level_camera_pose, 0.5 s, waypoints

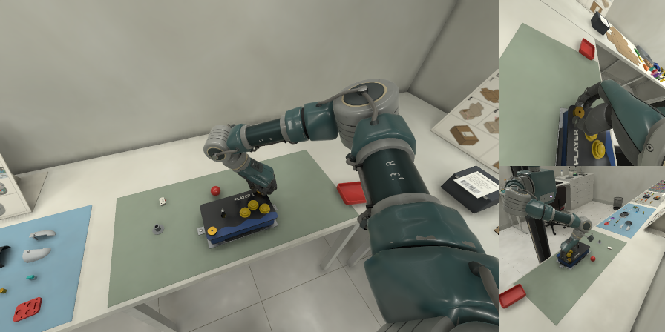R 33 540 419, 0 100 -1, 100 0 -6, 16, tips 16 31 124, 24 63 126, 5 62 125, -10 42 56, -22 42 51. Base. Head -20 46. Camera 606, 0 72 69, 100 0 0
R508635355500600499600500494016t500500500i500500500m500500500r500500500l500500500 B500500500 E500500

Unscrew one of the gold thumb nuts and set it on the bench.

R509635355501600499563500578002t501516495i499493498m501494498
